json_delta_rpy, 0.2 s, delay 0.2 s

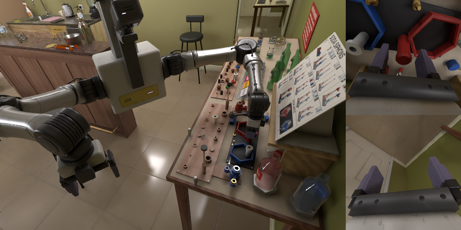R 567 -253 335, 0 0 -100, 0 100 0, 94. L 473 411 67, 0 0 -100, -64 77 0, 56. Base. Camera 910 -150 751, -71 28 -65, 44 89 -10

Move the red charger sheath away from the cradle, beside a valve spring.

{"left": {"grip": 0.27}}
